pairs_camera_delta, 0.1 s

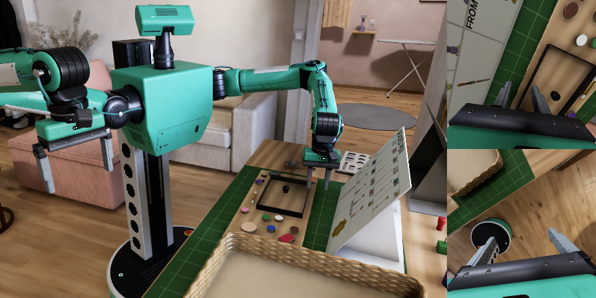R -283 51 675, -1 92 40, -67 29 -68, 110. L 303 116 1104, -2 91 41, -99 -7 12, 42. Base. Camera 624, 1 -92 -40

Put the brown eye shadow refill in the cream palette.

R: position x=+0 y=+0 z=+0 rotation rx=-0.1 ry=+0.0 rz=+0.0 | L: position x=-27 y=+18 z=-41 rotation rx=-0.3 ry=+0.5 rz=-0.1 | base forward=+0 left=+0 turn_left=+0.0
